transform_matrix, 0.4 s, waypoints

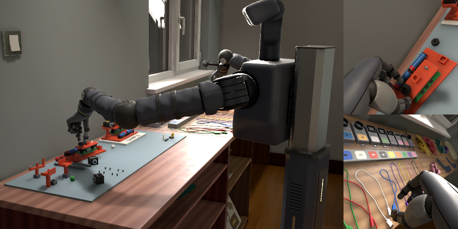R 572 -498 212, -4 -8 -100, 81 -59 1, 13, tips 15 27 124, 15 66 126, 7 44 74, -10 40 66, -22 39 60. L 725 283 88, 0 0 -100, -99 16 0, 18, tips 15 -23 124, 15 -69 125, 7 -43 69, -10 -40 60, -22 -41 54. Base. Camera -587 1343 551, 61 -77 -21, -78 -62 2
right matrix: 0.585 0.810 -0.042 0.572 0.806 -0.587 -0.079 -0.498 -0.088 0.013 -0.996 0.212; gripper: 0.013; thumb: 0.015 0.027 0.124; index: 0.015 0.066 0.126; middle: 0.007 0.044 0.074; ring: -0.010 0.040 0.066; little: -0.022 0.039 0.060
left matrix: -0.156 -0.988 -0.003 0.725 -0.988 0.156 0.003 0.283 -0.003 0.003 -1.000 0.088; gripper: 0.018; thumb: 0.015 -0.023 0.124; index: 0.015 -0.069 0.125; middle: 0.007 -0.043 0.069; ring: -0.010 -0.040 0.060; little: -0.022 -0.041 0.054
base: 0.000 0.000 0.000

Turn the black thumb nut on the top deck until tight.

right matrix: 0.585 0.810 -0.042 0.572 0.806 -0.587 -0.079 -0.498 -0.089 0.013 -0.996 0.211; gripper: 0.011; middle: 0.006 0.044 0.074; little: -0.021 0.039 0.060
left matrix: 0.641 -0.768 -0.004 0.726 -0.768 -0.641 -0.002 0.282 -0.001 0.004 -1.000 0.088; middle: 0.006 -0.043 0.074; ring: -0.010 -0.040 0.064; little: -0.021 -0.039 0.059
